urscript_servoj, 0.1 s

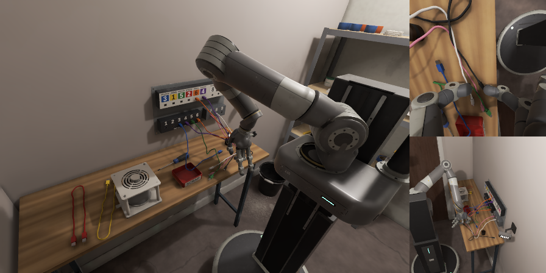R joints 49 66 -53 133 -56 -58 -71, 4 -399 896, 4 -16 -99, 14 98 -16, 22, tips 0 -23 158, 30 125 157, 0 22 160, -30 122 159. Torso joints 919. Base. Camera 655 162 1562, -52 -66 -55, -81 58 7
servoj([0.8628, 1.1528, -0.9204, 2.3142, -0.9769, -1.0112, -1.2404])
rq_move(219)
set_thumb([0.000, -0.023, 0.158])
set_index([0.030, 0.125, 0.157])
set_middle([0.000, 0.022, 0.160])
set_ring([-0.030, 0.122, 0.159])
set_torso([0.919])
set_base([0.000, 0.000, 0.0000])

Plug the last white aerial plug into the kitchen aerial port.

servoj([0.8843, 1.1212, -0.8726, 2.2907, -1.0139, -1.0506, -1.1916])
set_index([0.030, 0.124, 0.157])
set_ring([-0.030, 0.125, 0.157])
set_base([0.000, 0.000, 0.0003])
